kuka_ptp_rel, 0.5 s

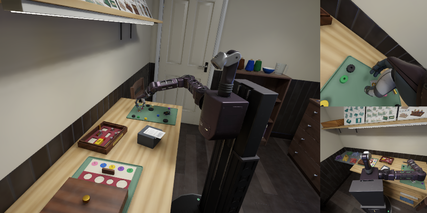R joints 85 101 -97 99 63 -48 46, 381 -554 75, 1 0 -100, 82 -57 0, 32, tips 13 17 104, 20 61 105, 6 62 105, -8 34 56, -18 33 50. Torso joints 650. Base. Camera 566 743 669, -24 -88 -41, -97 22 8

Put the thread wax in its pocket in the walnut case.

PTP_REL {A1 3.21, A2 8.55, A3 -3.48, A4 -13.05, A5 18.29, A6 6.27, A7 -27.68}
GRIP(32.1)
SET_torso({t1 1.0})
